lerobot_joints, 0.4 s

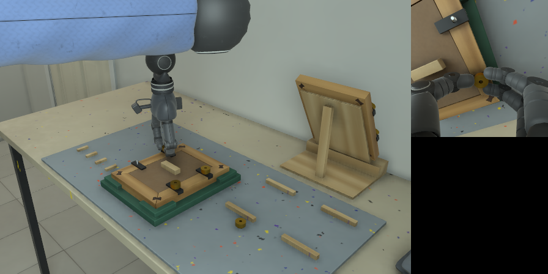R joints 89 27 -101 96 -78 -3 95, 776 -81 62, 1 0 -100, 44 90 1, 13, tips 0 -19 159, 15 16 160, -15 17 160. Torso joints 719. Base. Camera 154 -921 614, 61 66 -44, 73 -68 -1
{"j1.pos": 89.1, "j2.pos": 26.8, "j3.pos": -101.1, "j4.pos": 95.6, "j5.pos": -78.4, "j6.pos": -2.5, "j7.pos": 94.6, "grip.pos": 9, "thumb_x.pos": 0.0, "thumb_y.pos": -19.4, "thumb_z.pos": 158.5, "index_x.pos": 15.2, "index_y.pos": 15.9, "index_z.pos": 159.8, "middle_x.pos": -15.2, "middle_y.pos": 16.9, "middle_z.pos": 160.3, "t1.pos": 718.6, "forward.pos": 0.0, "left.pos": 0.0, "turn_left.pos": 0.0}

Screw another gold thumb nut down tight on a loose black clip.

{"j1.pos": 86.2, "j2.pos": 27.1, "j3.pos": -96.8, "j4.pos": 95.0, "j5.pos": -81.8, "j6.pos": -4.8, "j7.pos": 140.2, "grip.pos": 0, "thumb_x.pos": 0.0, "thumb_y.pos": -14.8, "thumb_z.pos": 156.4, "index_x.pos": 15.2, "index_y.pos": 13.5, "index_z.pos": 158.8, "middle_x.pos": -15.2, "middle_y.pos": 12.3, "middle_z.pos": 158.4, "t1.pos": 719.9, "forward.pos": 0.0, "left.pos": 0.0, "turn_left.pos": 0.0}
